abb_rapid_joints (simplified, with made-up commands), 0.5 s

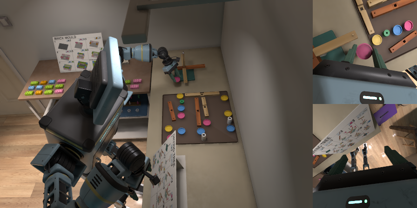R joints 143 43 -87 104 -63 106 -114, 431 -198 404, 0 0 -100, 0 -100 0, 110. L joints 122 128 -107 101 -76 60 -47, 236 665 117, 47 -13 -87, -24 -97 1, 46. Torso joints 431. Base. Camera 727 -471 1274, -35 56 -75, 91 39 -12
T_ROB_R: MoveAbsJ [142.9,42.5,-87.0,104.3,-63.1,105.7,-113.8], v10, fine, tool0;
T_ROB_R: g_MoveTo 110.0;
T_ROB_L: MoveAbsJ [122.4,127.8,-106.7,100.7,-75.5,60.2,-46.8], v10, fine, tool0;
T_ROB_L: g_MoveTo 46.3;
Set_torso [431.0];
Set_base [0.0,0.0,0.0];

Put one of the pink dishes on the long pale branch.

T_ROB_R: MoveAbsJ [143.4,42.4,-86.7,104.1,-62.8,106.2,-113.7], v10, fine, tool0;
T_ROB_L: MoveAbsJ [121.5,125.1,-103.0,95.2,-74.1,62.0,-45.3], v80, fine, tool0;
T_ROB_L: g_MoveTo 39.1;
Set_torso [427.6];
